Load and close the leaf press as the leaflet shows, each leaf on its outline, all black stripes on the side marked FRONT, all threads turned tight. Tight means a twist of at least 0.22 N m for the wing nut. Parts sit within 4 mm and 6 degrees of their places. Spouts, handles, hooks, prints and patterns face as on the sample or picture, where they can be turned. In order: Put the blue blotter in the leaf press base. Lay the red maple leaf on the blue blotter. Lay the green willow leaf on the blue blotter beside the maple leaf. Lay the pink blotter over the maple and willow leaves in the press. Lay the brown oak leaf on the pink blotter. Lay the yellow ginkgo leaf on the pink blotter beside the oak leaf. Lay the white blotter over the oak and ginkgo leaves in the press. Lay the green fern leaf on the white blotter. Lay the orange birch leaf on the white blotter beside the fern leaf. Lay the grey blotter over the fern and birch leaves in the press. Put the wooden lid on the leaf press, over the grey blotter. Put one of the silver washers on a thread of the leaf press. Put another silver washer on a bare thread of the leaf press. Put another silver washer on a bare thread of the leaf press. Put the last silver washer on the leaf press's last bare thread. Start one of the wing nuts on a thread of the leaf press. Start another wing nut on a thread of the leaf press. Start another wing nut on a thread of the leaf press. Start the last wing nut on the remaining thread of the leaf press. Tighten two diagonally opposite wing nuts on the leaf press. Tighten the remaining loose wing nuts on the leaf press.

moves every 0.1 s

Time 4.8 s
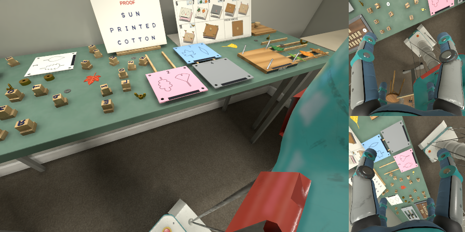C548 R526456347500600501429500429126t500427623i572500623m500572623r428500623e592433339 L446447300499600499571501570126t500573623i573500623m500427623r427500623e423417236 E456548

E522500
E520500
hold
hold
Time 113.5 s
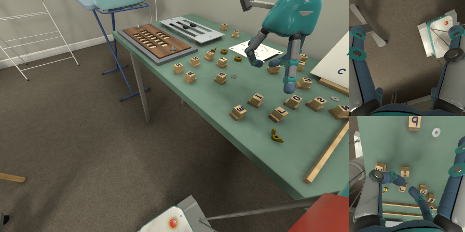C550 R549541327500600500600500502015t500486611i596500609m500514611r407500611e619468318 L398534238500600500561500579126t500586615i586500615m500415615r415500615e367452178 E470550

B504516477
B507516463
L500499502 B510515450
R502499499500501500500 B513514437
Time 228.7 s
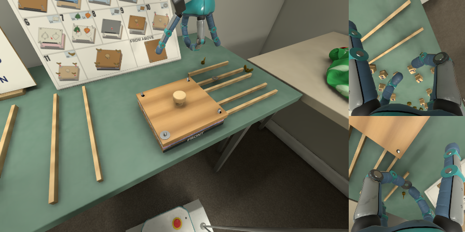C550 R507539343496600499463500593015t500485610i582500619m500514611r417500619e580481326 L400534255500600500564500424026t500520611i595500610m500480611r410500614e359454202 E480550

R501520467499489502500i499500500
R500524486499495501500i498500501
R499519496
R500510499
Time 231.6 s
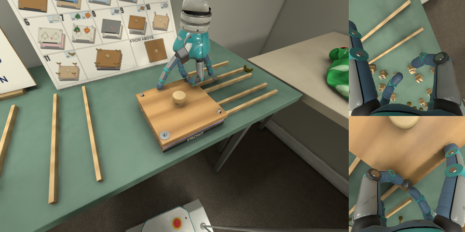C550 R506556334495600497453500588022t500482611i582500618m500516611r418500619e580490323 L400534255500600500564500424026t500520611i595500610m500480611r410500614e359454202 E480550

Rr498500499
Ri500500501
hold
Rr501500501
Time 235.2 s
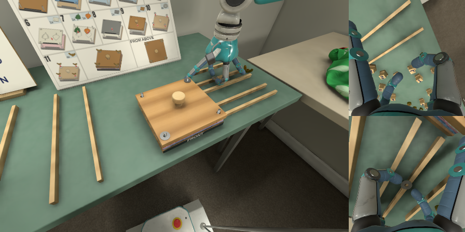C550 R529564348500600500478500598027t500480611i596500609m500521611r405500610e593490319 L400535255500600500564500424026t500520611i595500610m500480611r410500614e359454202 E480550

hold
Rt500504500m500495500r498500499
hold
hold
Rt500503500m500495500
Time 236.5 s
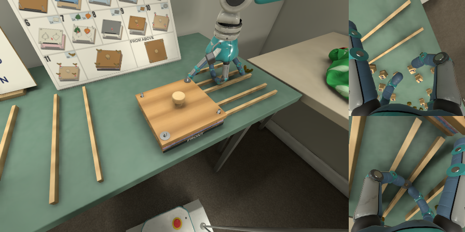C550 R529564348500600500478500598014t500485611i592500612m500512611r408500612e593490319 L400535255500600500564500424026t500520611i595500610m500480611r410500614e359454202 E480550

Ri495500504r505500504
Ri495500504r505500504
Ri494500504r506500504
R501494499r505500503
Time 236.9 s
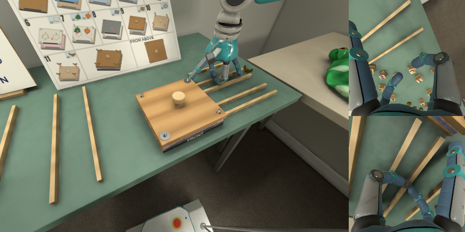C550 R529564348500600500478500598014t500486611i586500617m500512611r414500616e594490319 L400535255500600500564500424026t500520611i595500610m500480611r410500614e359454202 E480550

R501484499
R500470500i497500502r504500502
R499458500i496500502r504500502
R499452494500499500500
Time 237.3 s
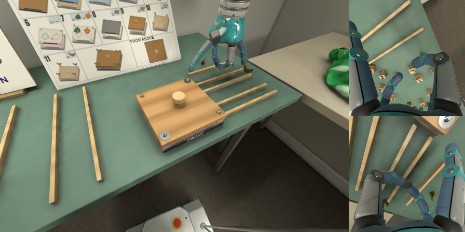C550 R529550347500600500478500597014t500486611i582500619m500512612r418500619e596485320 L400535255500600500564500424026t500520611i595500610m500480611r410500614e359454202 E480550

R497451483500497500500i498500501r503500502
R495462468500494501500i498500501
R493481452499492502500
R491495442499490502500
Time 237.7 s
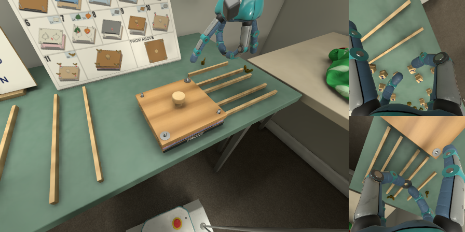C550 R527537331498600500468500595014t500486611i580500620m500512612r420500620e600478320 L400535255500600500564500424026t500520611i595500610m500480611r410500614e359454202 E480550

R491499439499489502500
R491503443499490502500
R492510448498491502500
R495517462498493501500
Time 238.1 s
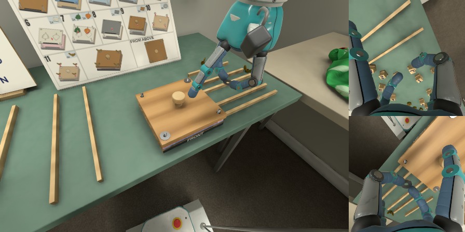C550 R523541308495600498455500589014t500486611i580500620m500512612r421500620e598483320 L400535255500600500564500424026t500520611i595500610m500480611r410500614e359454202 E480550

R498523481
R499521494500499500500
R500513499
R500505500
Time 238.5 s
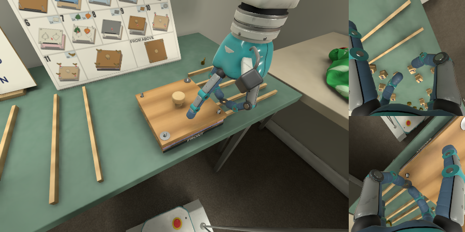C550 R523548305496600498453500588014t500486611i579500620m500512612r421500620e597488318 L400535255500600500564500424026t500520611i595500610m500480611r410500614e359454202 E480550

R500502499
hold
hold
R501499500
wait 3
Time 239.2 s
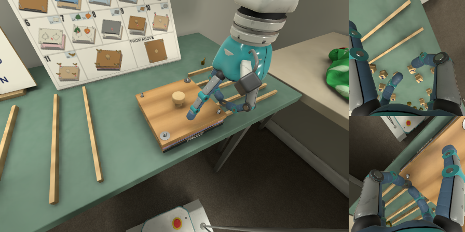C550 R523549305496600498453500588014t500486611i579500620m500512612r421500620e597489318 L400535255500600500564500424026t500520611i595500610m500480611r410500614e359454202 E480550

R498502500
R497506501
R498507500
R499506500
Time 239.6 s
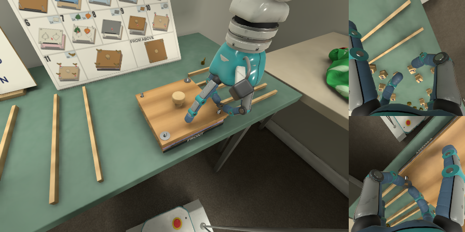C550 R522552306496600497453500588014t500486611i579500620m500512612r421500620e596490318 L400535255500600500564500424026t500520611i595500610m500480611r410500614e359454202 E480550

R500505500
R500504500
R500504499
R500504499
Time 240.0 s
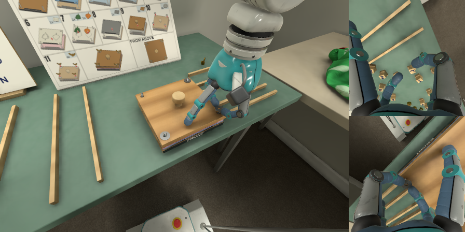C550 R522554306496600498453500588014t500486611i579500620m500512612r421500620e596492317 L400535255500600500564500424026t500520611i595500610m500480611r410500614e359454202 E480550

R500504499
R501504499
hold
hold
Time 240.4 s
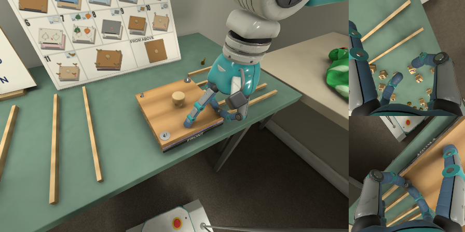C550 R522556306495600497453500588014t500486611i581500619m500512612r421500620e596492317 L400535255500600500564500424026t500520611i595500610m500480611r410500614e359454202 E480550

hold
Rt500503498m500496497
R500499500t500501499i499500500m500499499
Rt500499500i499500500m500501500
Rt500497500i500500501m500502500
Rt500496500i500500501m500504500
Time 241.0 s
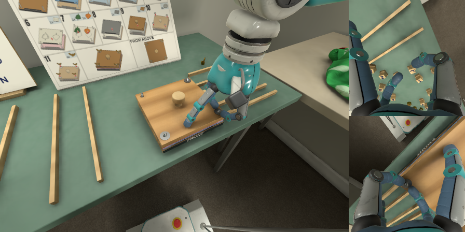C550 R522556306495600497453500588014t500485611i581500619m500513611r421500620e596492317 L400535255500600500564500424026t500520611i595500610m500480611r410500614e359454202 E480550

Rt500495500i499500500m500505500
Rt500497500i506500496m500506500r492500495
Ri507500495r489500493
Ri512500491r487500491
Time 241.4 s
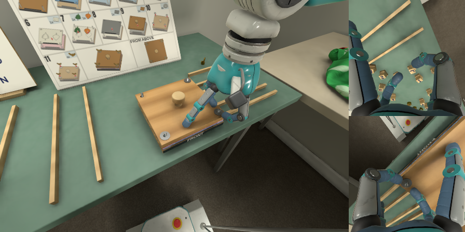C550 R522556306495600497453500588024t500481611i584500618m500518611r418500619e596492317 L400535255500600500564500424026t500520611i595500610m500480611r410500614e359454202 E480550

Ri510500492r489500492
Ri508500494
Rr495500496
hold
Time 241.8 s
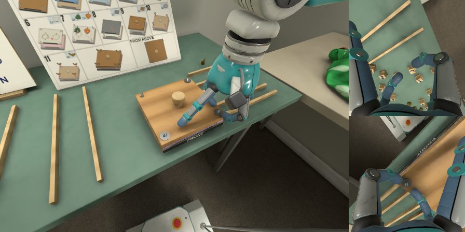C550 R522556306496600498453500588026t500480611i596500609m500520612r405500609e596492317 L400535255500600500564500424026t500520611i595500610m500480611r410500614e359454202 E480550

hold
R500491499
R500481499
R500470500
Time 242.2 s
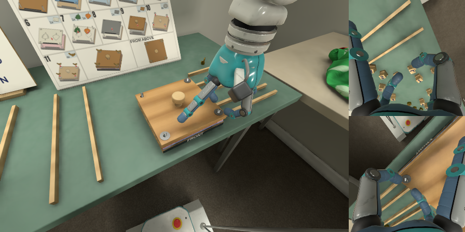C550 R522551306496600498453500588026t500480611i596500609m500520612r404500609e596491318 L400535255500600500564500424026t500520611i595500610m500480611r410500614e359454202 E480550

R502464501
R513463503500502499500
R524468505501503498500
R529484505502504497500
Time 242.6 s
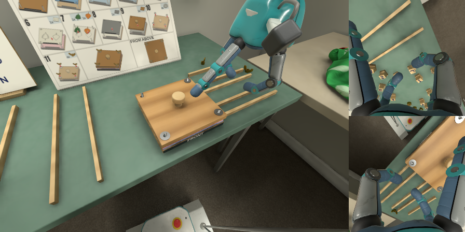C550 R529537307497600499456500590026t500480611i596500609m500520612r404500609e601481319 L400535255500600500564500424026t500520611i595500610m500480611r410500614e359454202 E480550

R527501505501503497500
R517510503500502498500
R507510501
R502506500
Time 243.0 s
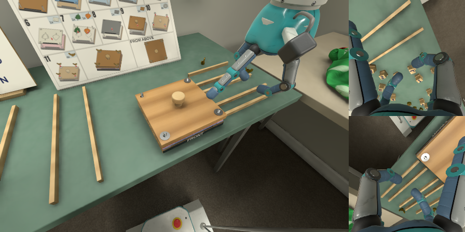C550 R535540309500600499458500591026t500480611i596500609m500520612r404500609e608479316 L400535255500600500564500424026t500520611i595500610m500480611r410500614e359454202 E480550

hold
hold
hold
B499500504
B495500516
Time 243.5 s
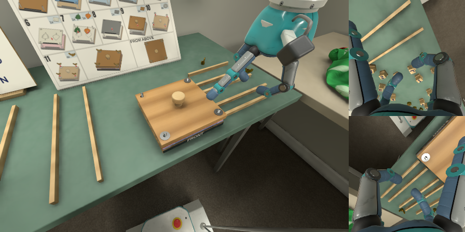C550 R535541309500600499458500591026t500480611i596500609m500520612r404500609e608480315 L400535255500600500564500424026t500520611i595500610m500480611r410500614e359454202 E480550

B491500535
R500498497501500500500 L500498496 B487500551
B484502560
B483503567
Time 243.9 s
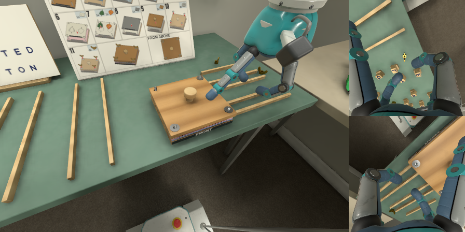C550 R535541309500600500458500591026t500480611i596500609m500520612r404500609e607480316 L400535255500600500565500424026t500520611i595500610m500480611r410500614e359454202 E480550

L500499500 B483504571
R499499500 L500499499500499500500 B485505568
B488507558
B493508543
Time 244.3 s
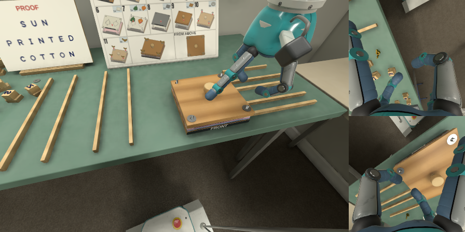C550 R535541309500600500458500591026t500480611i596500609m500520612r404500609e606480317 L400535255500600500565500424026t500520611i595500610m500480611r410500614e359454200 E480550

R501499501 B498509526
L501499501 B506510521
B514511528
Li501500499 B522511533
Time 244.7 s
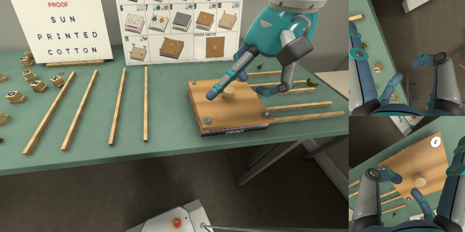C550 R535541309500600500458500591026t500480611i596500609m500520612r404500609e607480316 L400534255499600500565500424026t500520611i595500610m500480611r410500614e358454202 E480550

B528511535
B533512542
B536513549
Li502500498 B538514551
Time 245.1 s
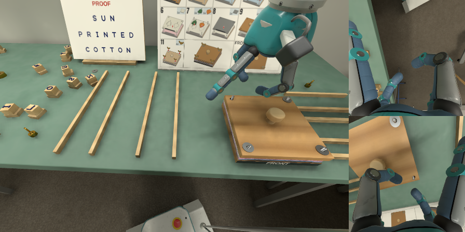C550 R535541309500600500458500591026t500480611i596500609m500520612r404500609e607480316 L400535255500600500565500424026t500520611i595500610m500480611r410500614e359454202 E480550

L499499500 B536515547
B533516538
B528517526
B521518511
